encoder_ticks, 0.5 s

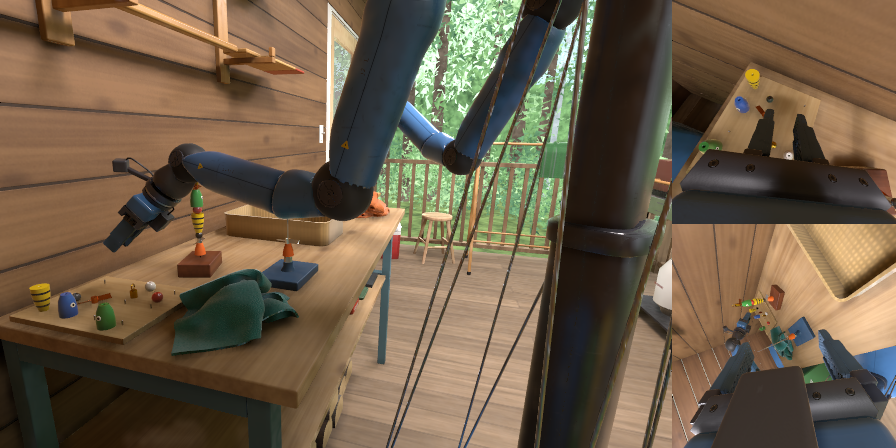R joints 9 24 99 55 -108 21, 581 -122 307, 17 77 -62, 0 -63 -78, 94. L joints 24 10 91 -18 -60 -154, 573 497 132, 49 51 -71, 72 -69 0, 29. Torso joints 801. Base. Camera -250 645 348, 73 -65 -24, -66 -75 2
2156,2325,3179,2679,822,2289,94,2316,2165,3083,1840,1365,291,29,801,0,0,2048

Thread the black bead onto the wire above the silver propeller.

2156,2325,3180,2680,821,2289,94,2384,2299,2809,1830,1508,316,29,801,0,0,2048
